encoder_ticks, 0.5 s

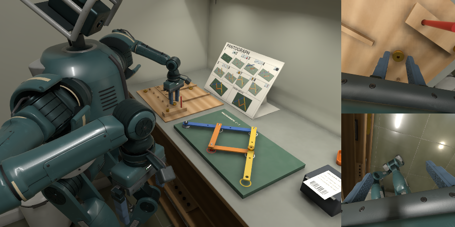R joints 127 81 -113 132 -77 96 -106, 311 -313 231, -1 0 -100, -38 -92 0, 110. L joints 93 117 -117 121 75 -69 -25, 202 502 35, 0 0 -100, -52 -86 0, 35. Torso joints 394. Base. Camera 466 -663 676, -20 83 -52, 97 22 -3
3489,2966,761,3552,1175,3141,838,110,3102,3384,712,3420,2906,1258,1763,35,394,0,0,2048

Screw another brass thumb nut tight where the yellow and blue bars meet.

3489,2966,761,3552,1175,3141,838,110,3095,3367,682,3405,2894,1293,1772,35,394,0,0,2048
